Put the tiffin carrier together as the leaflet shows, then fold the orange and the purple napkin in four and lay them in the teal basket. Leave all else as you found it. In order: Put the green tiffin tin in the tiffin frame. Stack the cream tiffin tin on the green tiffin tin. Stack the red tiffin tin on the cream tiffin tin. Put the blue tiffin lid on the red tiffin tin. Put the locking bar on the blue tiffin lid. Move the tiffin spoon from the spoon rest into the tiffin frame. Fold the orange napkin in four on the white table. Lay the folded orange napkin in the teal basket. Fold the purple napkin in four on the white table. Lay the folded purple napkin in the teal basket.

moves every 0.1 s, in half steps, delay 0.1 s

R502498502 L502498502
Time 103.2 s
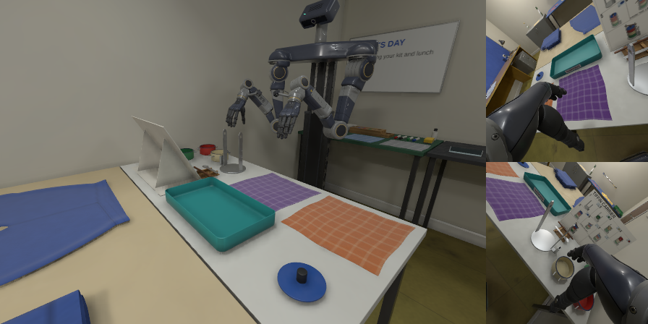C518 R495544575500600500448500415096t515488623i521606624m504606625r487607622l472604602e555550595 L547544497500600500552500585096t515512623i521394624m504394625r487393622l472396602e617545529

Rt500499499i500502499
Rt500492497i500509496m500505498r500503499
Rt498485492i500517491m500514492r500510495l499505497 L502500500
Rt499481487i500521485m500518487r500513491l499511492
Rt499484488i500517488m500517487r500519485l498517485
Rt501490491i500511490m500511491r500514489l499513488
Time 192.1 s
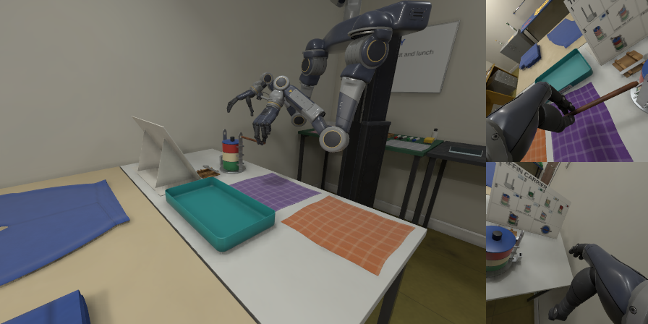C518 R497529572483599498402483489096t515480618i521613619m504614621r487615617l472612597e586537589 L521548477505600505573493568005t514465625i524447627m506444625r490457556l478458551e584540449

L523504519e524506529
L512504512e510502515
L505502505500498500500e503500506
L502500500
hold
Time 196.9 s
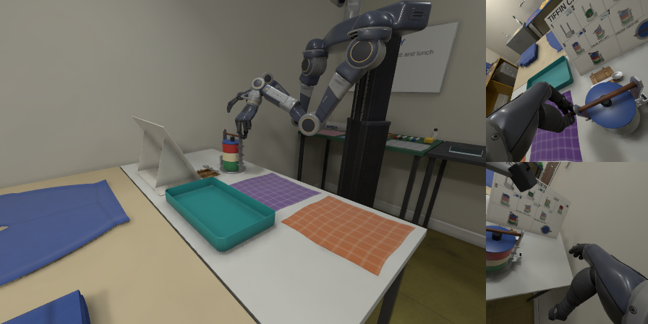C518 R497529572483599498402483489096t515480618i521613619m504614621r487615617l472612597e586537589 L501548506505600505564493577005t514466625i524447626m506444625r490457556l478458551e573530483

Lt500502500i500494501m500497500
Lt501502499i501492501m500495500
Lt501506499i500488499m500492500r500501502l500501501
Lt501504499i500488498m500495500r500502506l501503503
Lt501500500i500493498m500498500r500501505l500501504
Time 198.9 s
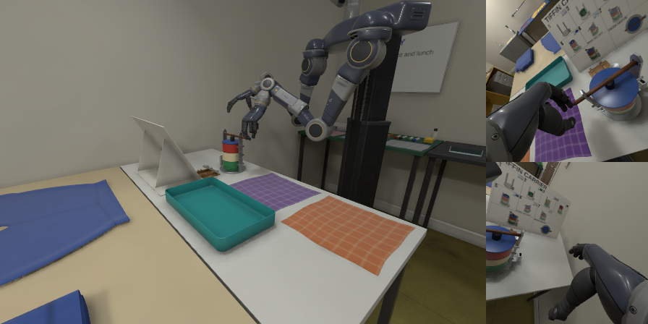C518 R497529572483599498402483489096t515480618i521613619m504614621r487615617l472612597e586537589 L509549504505600504572493569018t515470624i524437625m506436625r490460566l478461560e580535478

L495498507
L498498502
hold
L507500493
L514500486
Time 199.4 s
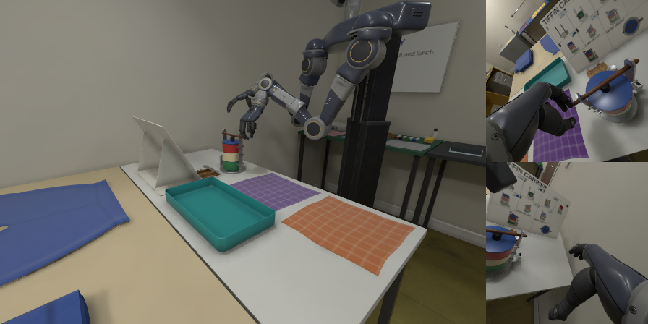C518 R497529572483599498402483489096t515480618i521613619m504614621r487615617l472612597e586537589 L507549506505600504572493569018t515470624i524437625m506436625r490460566l478461560e578534480

L518498483
L516498484
L510498488
L505500493
hold
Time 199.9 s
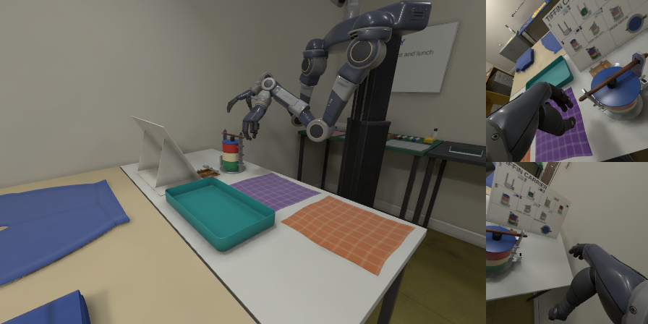C518 R497529572483599498402483489096t515480618i521613619m504614621r487615617l472612597e586537589 L510548503505600505572493569018t515470624i524437625m506436625r490460566l478461560e581536477

hold
L502498498500506500500t500504500i500496500m501496500
L501498494500512502500t500505500i500495500m501495500
L503498490500520502500m500496500
L502496488500528502500
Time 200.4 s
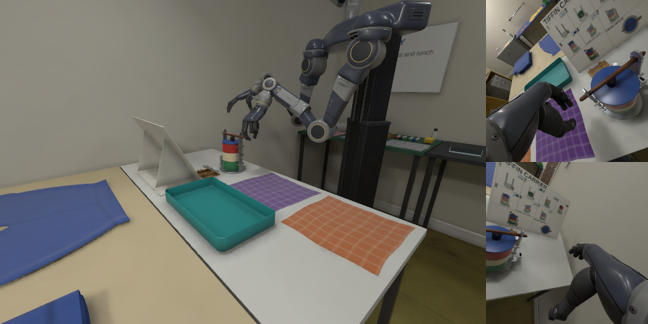C518 R497529572483599498402483489096t515480618i521613619m504614621r487615617l472612597e586537589 L510549502505600504577494564026t515474624i524433625m507432625r490460566l478461560e581536476

L500496486502534502500
L500496484502536502500
L500496484500536502500
L500496484500536502500
L500498484500536502500
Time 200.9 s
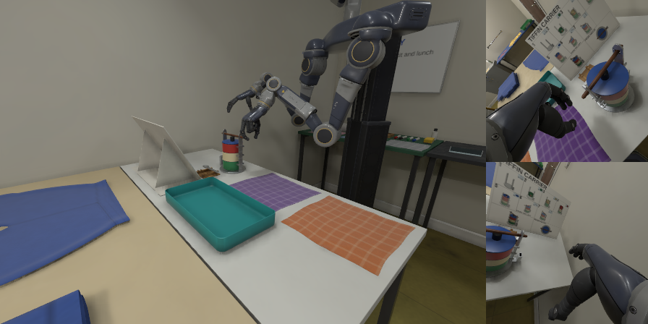C518 R497529572483599498402483489096t515480618i521613619m504614621r487615617l472612597e586537589 L510548498505600503593494536028t515475624i524432625m506432625r490460566l478461560e585539470

L500498484500536502500
L500496484500536502500
L500496486500536502500
L500496486500536500500
L500496484500536502500
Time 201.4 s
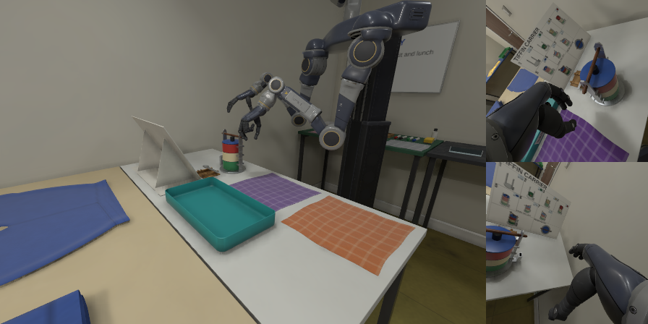C518 R497529572483599498402483489096t515480618i521613619m504614621r487615617l472612597e586537589 L509547494505600501600495501028t515475624i524432625m506432625r490460566l478461560e589541465

L500496484502536502500
L500496484502536502500
L500496484500536502500
L500498484500536502500
L500496486500536502500
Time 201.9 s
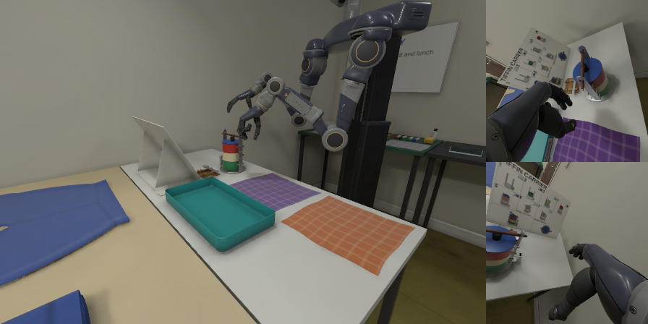C518 R497529572483599498402483489096t515480618i521613619m504614621r487615617l472612597e586537589 L508546490504600501594497467028t515475624i524432625m506432625r490460566l478461560e589541463

L500496486500536500500
L500496484500536500500
L500496484500536502500
L500498484500536502500
L500498484502536502500
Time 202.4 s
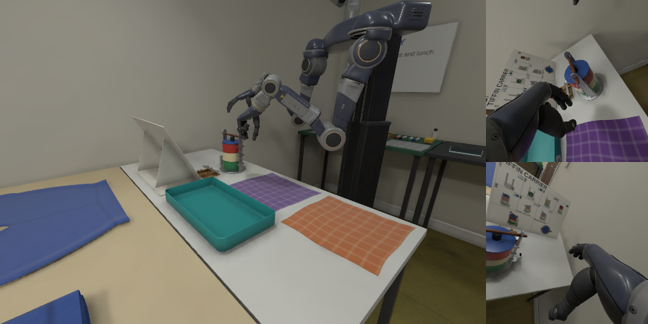C518 R497529572483599498402483489096t515480618i521613619m504614621r487615617l472612597e586537589 L508546487503600500577498437028t515475624i524432625m506432625r490460566l478461560e585540462

L500496484502536502500
L500496486500536500500
L500496486500536500500
L500496486500536502500
L500496484500536502500
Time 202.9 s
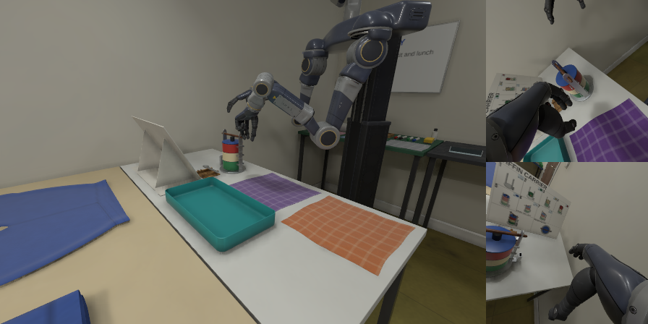C518 R497529572483599498402483489096t515480618i521613619m504614621r487615617l472612597e586537589 L507545483501600500551499414028t515475624i524432625m506432625r490460566l478461560e578538461

L500496484500536502500e468488501
L500496484500536500500
L500496486500536500500
L500496484500536502500
L500496486500536502500e473486480
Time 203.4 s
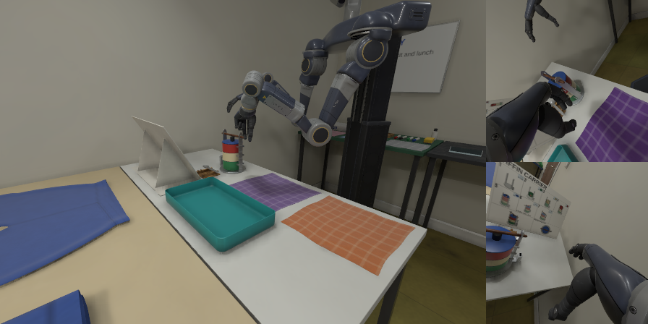C518 R497529572483599498402483489096t515480618i521613619m504614621r487615617l472612597e586537589 L506544479500600500518500402028t515475624i524432625m506432625r490460566l478461560e570535460

L500496486500536502500e475486453
L500496484500536502500e476482433
L500498484500536500500e476478431
L500498484502536500500e475476437
L500496486502536502500e475472441
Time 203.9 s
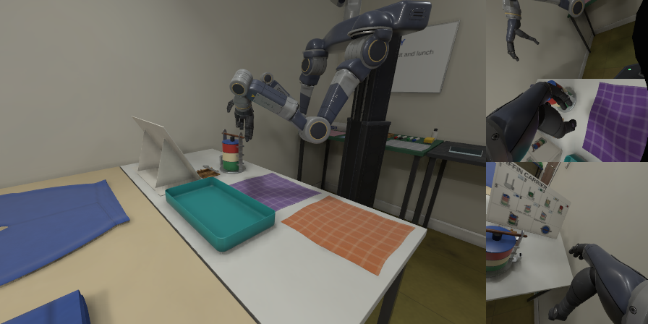C518 R497529572483599498402483489096t515480618i521613619m504614621r487615617l472612597e586537589 L505543475499600500483500401028t515475624i524432625m506432625r490460566l478461560e563530447

L500496486500536502500e476468445
L500496486500534502500e475464451
L500496484500534500500e475462455
L500496484500536502500e474460459
L500496484502536502500e476458461
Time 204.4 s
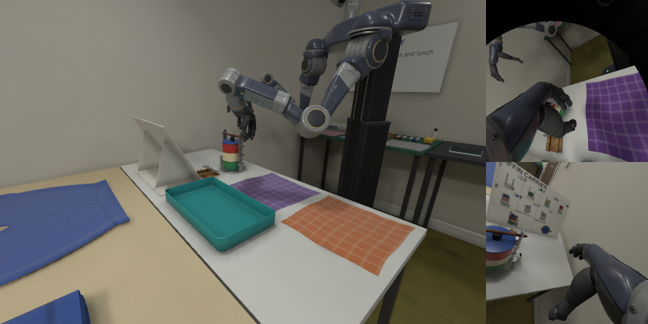C518 R497529572483599498402483489096t515480618i521613619m504614621r487615617l472612597e586537589 L505543471498600501451500413028t515475624i524432625m506432625r490460566l478461560e557522432

L499498476502530500500e478458463
L495498466500522500500e483460466
L497498466500514500500e490470473
L498498472e495480480
L500498484500502500500
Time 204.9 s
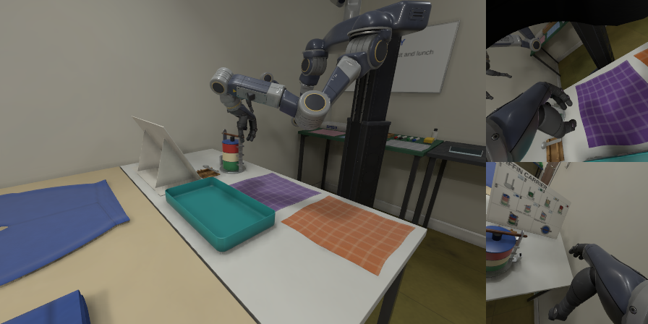C518 R497529572483599498402483489096t515480618i521613619m504614621r487615617l472612597e586537589 L503542463498600502433500426028t515475624i524432625m506432625r490460566l478461560e552512422

hold
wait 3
L502500502
hold
L502500502
hold
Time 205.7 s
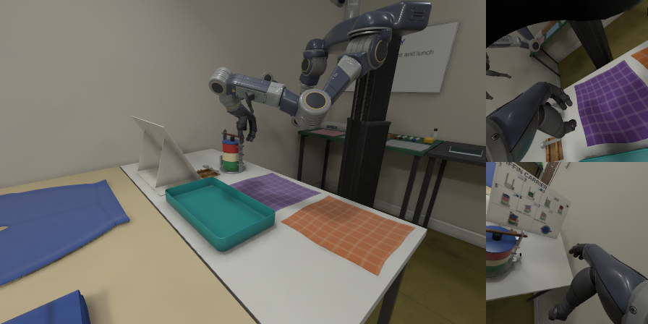C518 R497529572483599498402483489096t515480618i521613619m504614621r487615617l472612597e586537589 L503542462498600502433500426028t515475624i524432625m506432625r490460566l478461560e552510421

hold
hold
B503498498
B512491492
B523482484
B534474477
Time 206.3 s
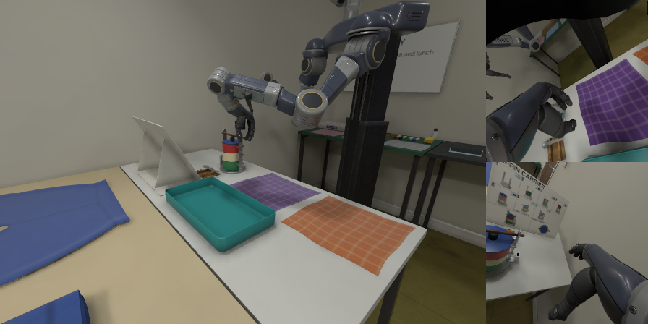C518 R496528575483598499402483491096t515480618i521613619m504614621r487615617l472612597e584537590 L500542465497600503432500427028t515475624i524432625m506432625r490460566l478461560e549511423

B541469472
B544466470
B544466470
B539469473
B531476478
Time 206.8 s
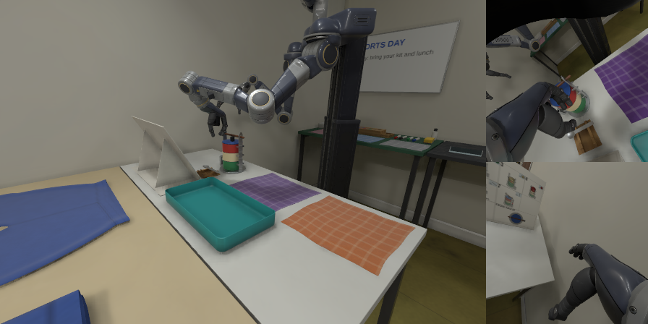C518 R477530605483599500401483501096t515480618i521613619m504614621r487615617l472612597e570537608 L470543496498600502424500435028t515475624i524432625m506432625r490460566l478461560e517510446

B521484485
B509493494
hold
hold
hold
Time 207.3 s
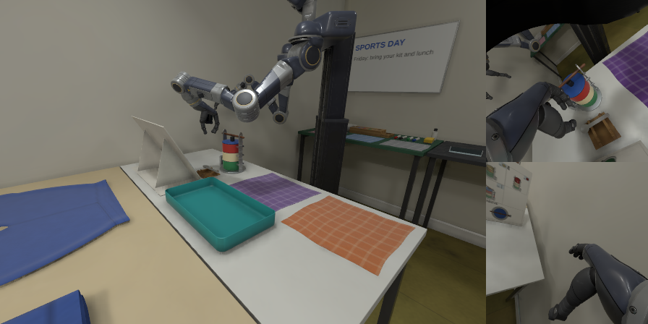C518 R474529614483599501402483505096t515480618i521613619m504614621r487615617l472612597e564537617 L463542505498600502422500438028t515475624i524432625m506432625r490460566l478461560e504511457

hold
hold
hold
hold
hold
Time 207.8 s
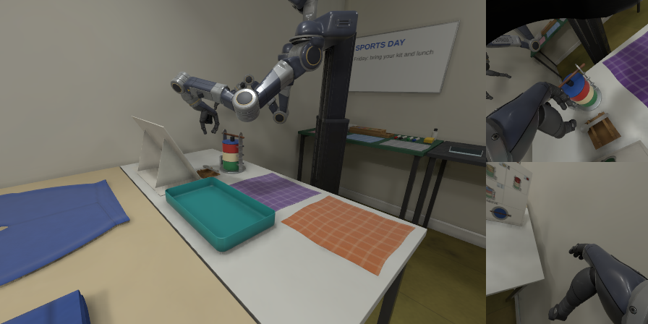C518 R474529615483599501402483505096t515480618i521613619m504614621r487615617l472612597e564537617 L462542506498600502422500438028t515475624i524432625m506432625r490460566l478461560e504510457

hold
L493496509e488484502
L481494523e475468506
L465488539e460450518
L451482554e451442539
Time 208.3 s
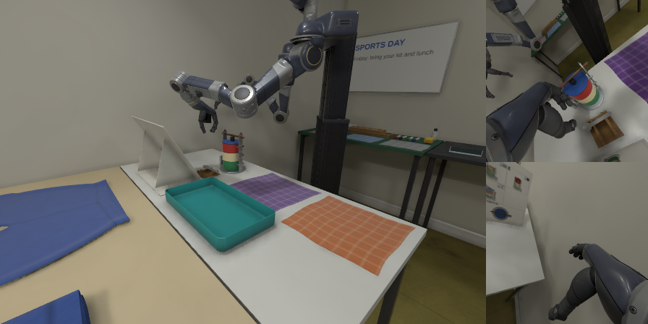C518 R474529614483599501402483505096t515480618i521613619m504614621r487615617l472612597e564537617 L459542509498600502422500437028t515475624i524432625m506432625r490460566l478461560e502507457

L442478563e449440566
L441480565e453440584
L446484560
L457494549
L481516523
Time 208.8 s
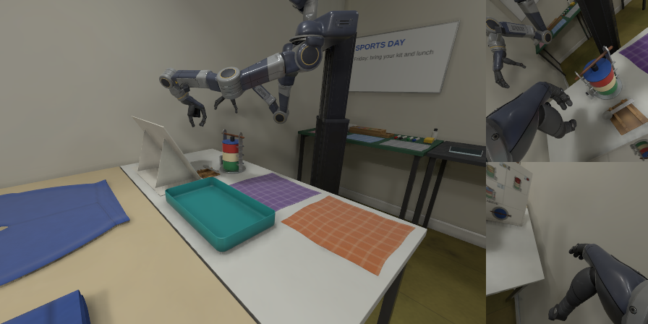C518 R474529615483599501402483505096t515480618i521613619m504614621r487615617l472612597e564537617 L444537526499600502422501437028t515475624i524432625m506432625r490460566l478461560e489491476

L505538495
L526558470
L540570456
L545576451
L545574451e537556446
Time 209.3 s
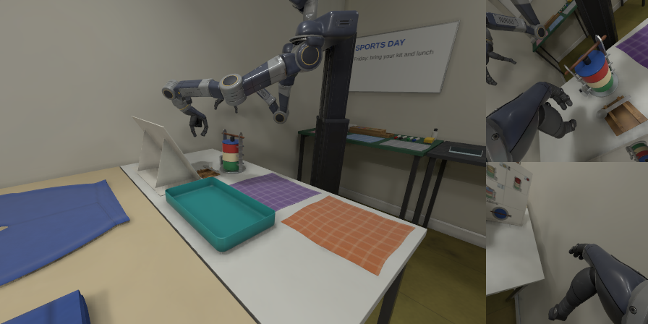C518 R474529614483599501402483505096t515480618i521613619m504614621r487615617l472612597e564537617 L448551521498600502422500437028t515475624i524432625m506432625r490460566l478461560e492497474

L546574453e537548450
L544574455
L542568458
L539562460
L528546470
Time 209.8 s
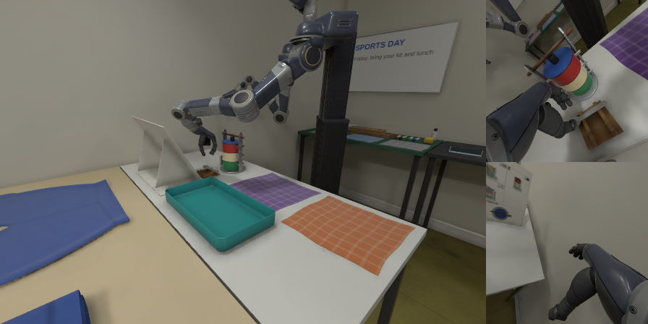C518 R474529614483599501402483505096t515480618i521613619m504614621r487615617l472612597e564537617 L459571509498600503422500438028t515475624i524432625m506432625r490460566l478461560e503511462

L519528481
L511512490
hold
hold
hold
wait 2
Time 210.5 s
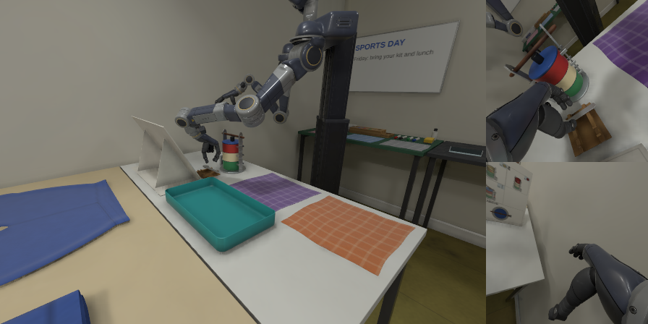C518 R474529614483599501402483505096t515480618i521613619m504614621r487615617l472612597e564537617 L462577505498600502422500437028t515475624i524432625m506432625r490460566l478461560e507516459

L502498498
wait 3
L502506502500498500500
L502514502
L505524503500498500500
L503532504500498502500
L502534502
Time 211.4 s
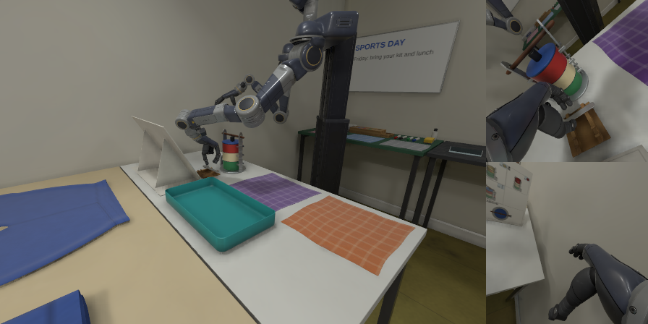C518 R474529614483599501402483505096t515480618i521613619m504614621r487615617l472612597e564537617 L462580506498600502423500436028t515475624i524432625m506432625r490460566l478461560e508516460

L502532500
L504524499
L502516500
L502506500
hold
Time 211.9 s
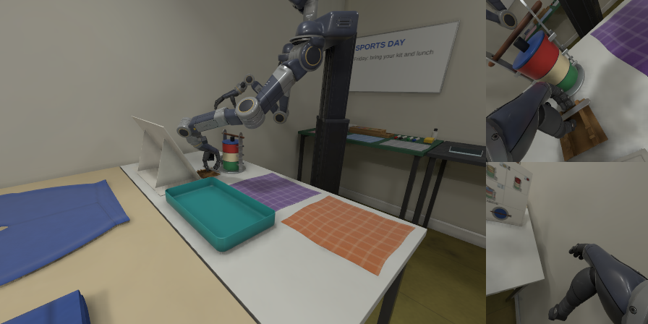C518 R474529614483599501402483505096t515480618i521613619m504614621r487615617l472612597e564537617 L462588506498600502423500436028t515475624i524432625m506432625r490460566l478461560e508518463

hold
hold
Lt500494500i500505500m500505500
L502500500
Lt500495500i500505500m500505500
Lt500496500i500505500m500505500
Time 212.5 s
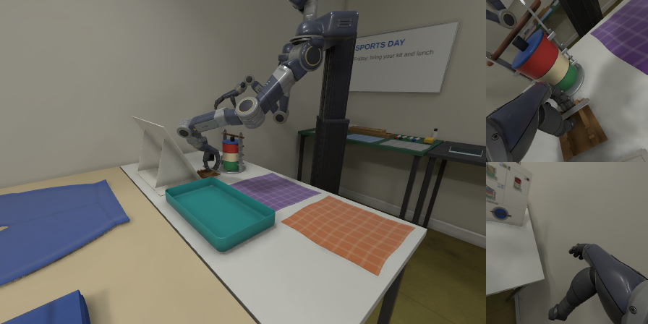C518 R474529614483599501402483505096t515480618i521613619m504614621r487615617l472612597e564537617 L462588506498600502423500436020t515470624i524436625m506435625r490460566l478461560e508518463

Lt500496500i500505500m500505500
Lt500496500i500505500m500505500
Lt500495500i500506500m500505500
Lt500497499i500501499m500501499
Lt501493497i499502498m500502498r500499499l501500498
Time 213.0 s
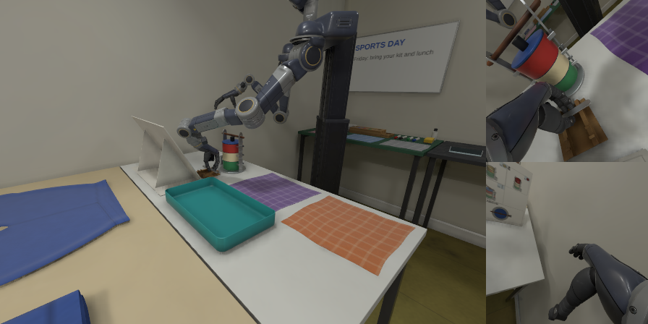C518 R474529614483599501402483505096t515480618i521613619m504614621r487615617l472612597e564537617 L462588506498600502423500436010t515467625i524442626m506441626r490460566l478461560e508518463

Lt501490496i499503498m500503497r500500497
Lt501491497i499504499m500504498l501500497
Lr500500497
Lt500493498r500500497l501500498
Li499505498r500500497l500500498
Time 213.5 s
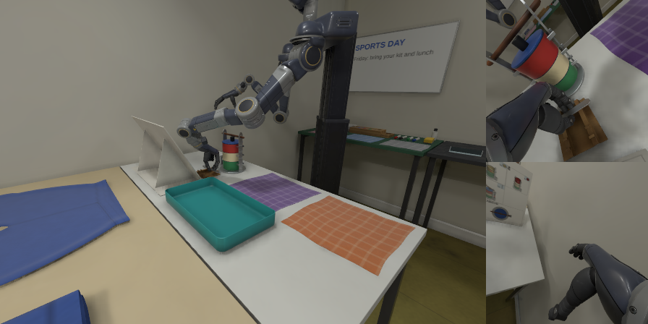C518 R474529614483599501402483505096t515480618i521613619m504614621r487615617l472612597e564537617 L462588506498600502423500436009t515465624i524441625m506441625r490460563l479461557e508518463

hold
Rm500499500 Lr500500497l500500498
Rt500502501i498498501m500483500r500492502l500499501
Rt500505503i496495503m500453491r500459500l501478510 Lt501492498i499504499r500499498l500499498
Rt500507504i495494504m501440469r502432475l505445504
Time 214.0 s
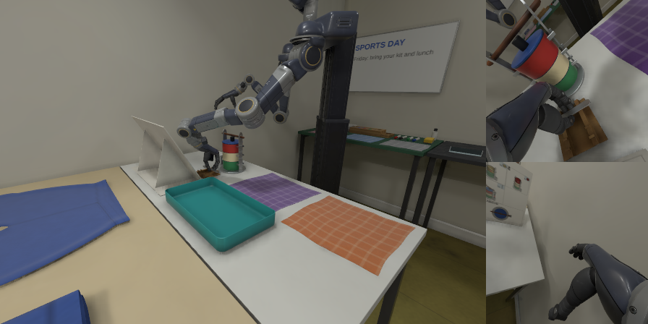C518 R474529614483599501402483505096t515480619i521613620m504609621r487613618l472612597e564537617 L462588506498600502423500436009t515465624i524442625m506441625r490460559l479460554e508518463

Rt500507504i496494503m502454459r502442454l507433475
Rt501504502r503472457l505456455 Lr500499499l500499499
Rm501494487r501494478l503485462
Rm501498493l501499486
Rm500499495r500500498 Lr499499499l500499499
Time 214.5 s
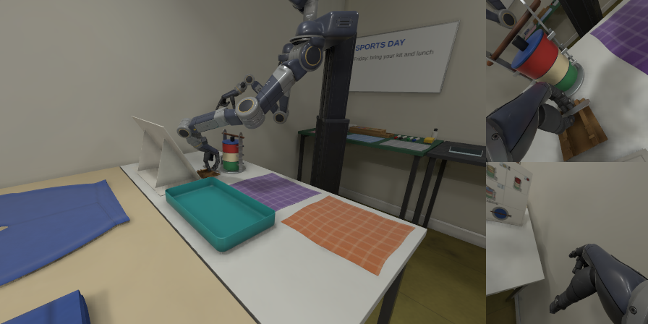C518 R474529614483599501402483505072t515488623i515606624m506545580r490540572l478539565e564537617 L462588506498600502423500436009t515465624i524442625m506441625r490459557l478459552e508518463

Rt500503501i500494502r500500495l500501497
Rt500511502i500484502l500501497 L502492500
Rt500512501i500485501 L502480500
Rt499512500i500490500 L500464500504500501500
Rt499509499i500490499 L499450504509502505500e501490480
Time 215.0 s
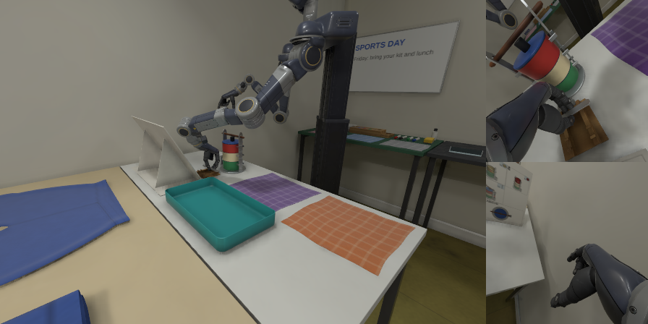C518 R474529614483599501402483505054t516498625i515591626m506544575r490540566l479539560e564537617 L462587506498600502423500436009t515465624i524442625m506441625r490458556l478458551e508518462

Rt500511500i500489500 L494440511513504508500
Rt500512500i500489500 L488436516520508513500
Rt500512500i500488500 L484434518527510516500
R502498498498500500500t500510500i500495500 L483434521529510518500
R504494487492496499500t500509500i500495500 L481434523529510518500
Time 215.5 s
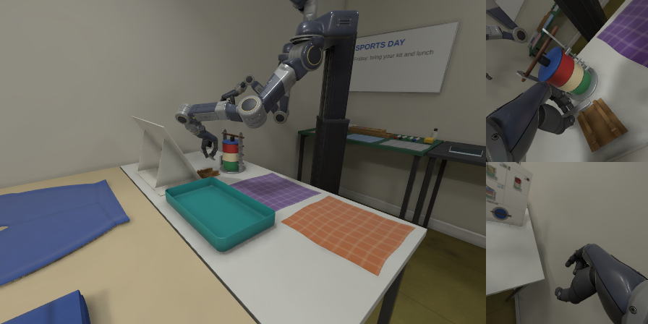C518 R474529614483599501402483505029t515515624i515575626m506543575r490540566l479539560e564537617 L459570510488598518420502440009t515465624i524442625m506441625r490458556l478458551e510516457

R507490477483494496500t500499500i500496500m500500499 L481436523529510518500
R510486468477492495500t501507499i501487498m500500498r500501498l500500498 L481436523529510518500
R510482460471490494500t500504500i499498500m501500500r500501500l501500500 L483436523529510518500
R512480454467490495500t501510498i501493498m501500500r500500499l500500499 L483436523529510520500e493492495
R511482452465488495500t499501500i499504500m500500501r500500501l500500501 L481436523531510520500
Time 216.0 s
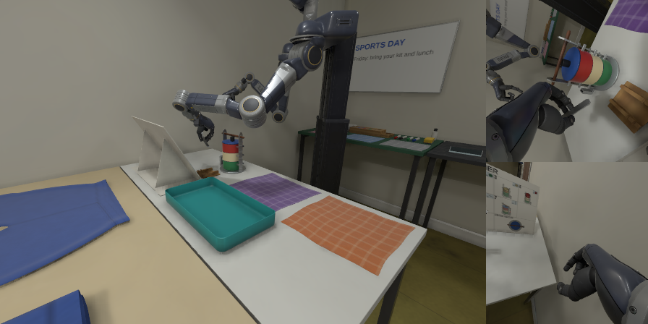C518 R475526607487598483401487501014t515525624i516564625m506543573r490541565l479539559e562535619 L453552518476585546414503449009t515465624i524442625m506441625r490458556l478458551e510516455

R511482452467488495500 L481436523531510518500
R512482454467488493500t500497501i499505501r500500501 L481438523529510518500
R512482454467488493500 L481438523529510518500
R512482454467488495500t500499500 L481438523529510518500
R512482454465488495500 L481438523529512520500
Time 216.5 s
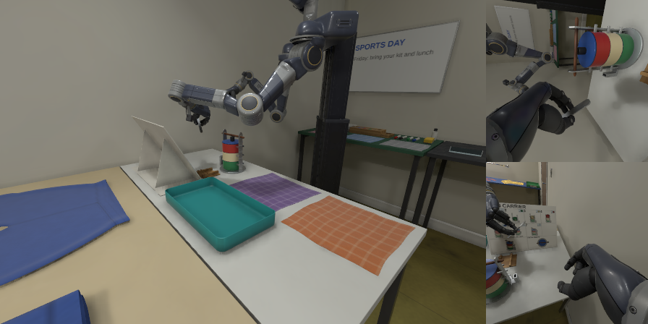C518 R478521593496588452401492494015t515526624i515568625m506543574r490540566l478539560e559535619 L447534525468564570409500458009t515465624i524441625m506441625r490458556l478458551e507514456

R511484452465488493500 L481438523529510520500
R509484452467490493500 L491444523527508516500e489490510
R509484452467490495500 L507452521524508515500e499500504
R511484452467488495500 L539466517518506514500e520524497
R513484450467488493500 L570480512513504508500e543546492
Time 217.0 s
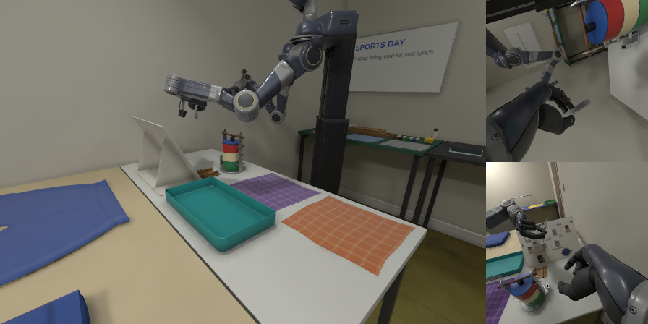C518 R481516579507568427401494485016t515525624i515568625m506543574r490540566l478539560e559537614 L443518532467538586406495466009t515465624i524441625m506441625r490458556l478458551e504512459

R513484450467488493500 L590492509509504505500e559556489
R511484452467490495500 L602498509507504503500e568558494
R509486450465490495500 L606500509507502503500e575556499
R511486450465488495500 L606500509505502503500
R511486452469488494500 L602502509504504501500
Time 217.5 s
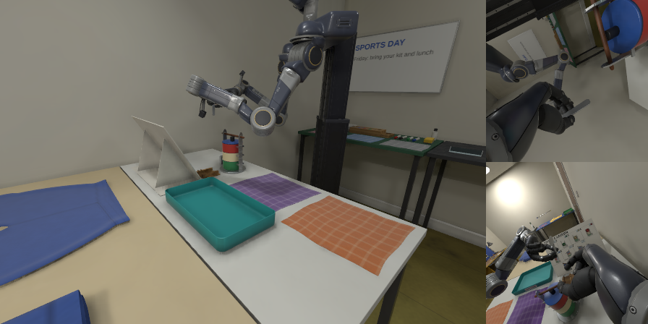C518 R484511564519540410403494476016t515525624i515568625m506543574r490540566l478539560e560540607 L467515535467528590406492468009t515465624i524441625m506441625r490458556l478458551e522527457

R510488456471490494500 L594502509504504501500
R507492465477492495500 L574500506504502501500
R504494475483496496500 L551500505502502502500
R504496487 L527500502
R504498497498500500500
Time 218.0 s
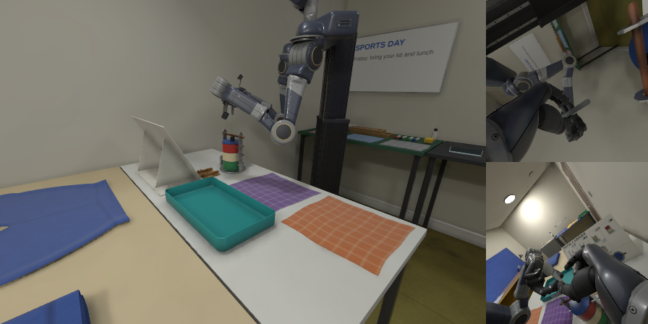C518 R486507553529516406405492469016t515525624i515568625m506543574r490540566l478539560e562542600 L489515537468524591405491469009t515465624i524441625m506441625r490458556l478458551e539537462

L502500500
hold
hold
hold
R503498493t500501500
R504500487502500500500t501507499i501493499m500500499r500500499l501500499
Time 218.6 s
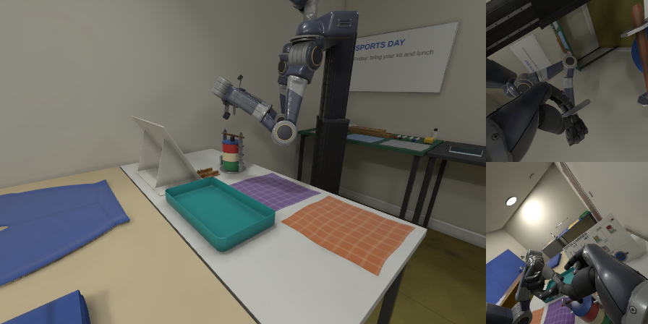C518 R486507553529516406405491470016t515525624i515568625m506543574r490540566l478539560e563542600 L490515537468524592405491469009t515465624i524441625m506441625r490458556l478458551e540537463

R507500481504500501500t500502500i500498500m500501500r500500499l501500500
R510500474504500501500t501507499i501493499m500500499l500500499
R512500470t499498500i499502500m500500501r500500501l500500501
R512502470502500500500t499498501i499502501
R510502472
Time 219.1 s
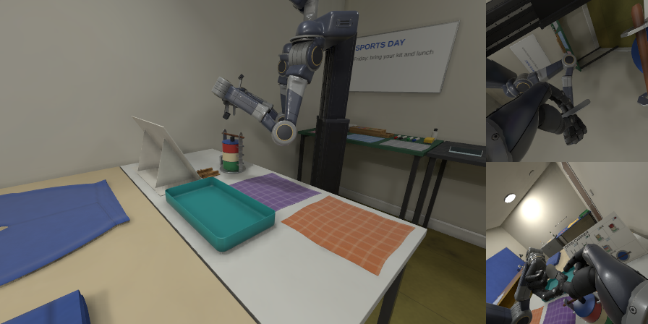C518 R488507547529518406405492469008t516531623i516563625m506543574r490540566l479539559e564542597 L490515537468524592405491469009t515465624i524441625m506441625r490458556l478458551e540537463

R509502477
R508502485
R507502491
hold
hold
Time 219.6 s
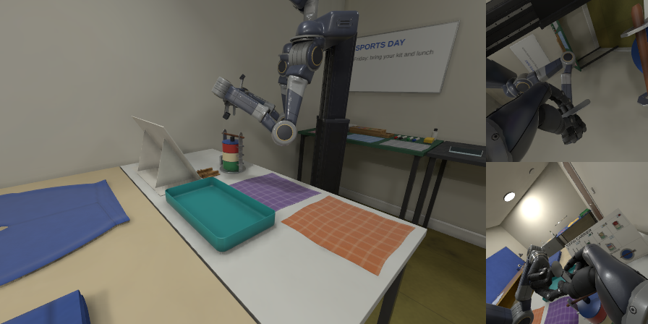C518 R489508542529518406405492469012t515528625i515566626m506543574r490540567l479539560e566543594 L490515537468524592405491469009t515465624i524441625m506441625r490458556l478458551e540537463

hold
Rt500507500i500493500
hold
Rt500507500i501492500
Rt500506500i501493500
Rt500502499i500496499
